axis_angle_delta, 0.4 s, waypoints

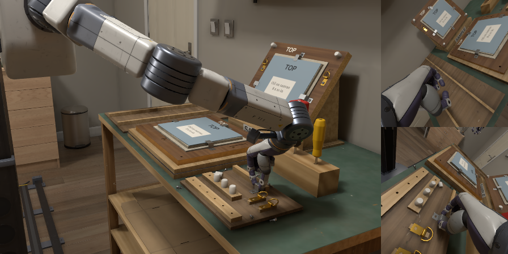R 499 -434 35, 0 0 -100, 2 100 0, 6, tips 15 31 125, 16 60 126, 7 44 70, -10 40 62, -22 40 56. L 451 321 203, 0 0 -100, -90 43 0, 5, tips 18 -33 106, 18 -61 108, 6 -43 74, -10 -40 66, -22 -39 60. Base. Camera -100 -1201 493, 44 85 -30, 89 -46 0

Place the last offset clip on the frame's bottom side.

right position: 0.0 0.0 2.5; rotation: -0.32 -0.59 -0.74 0.7; gripper: 0.0; thumb: 0.1 0.5 -0.1; index: 0.1 -0.5 -0.1; middle: 0.0 0.0 0.0; ring: 0.0 0.1 -0.1; little: 0.0 0.1 -0.1
left position: 0.0 0.0 0.0; gripper: 0.6; thumb: 0.0 0.0 0.0; index: 0.0 0.1 -0.1; middle: 0.0 0.0 0.0; ring: 0.0 0.1 0.0; little: 0.0 0.0 0.0
base: 0.0 0.0 0.0
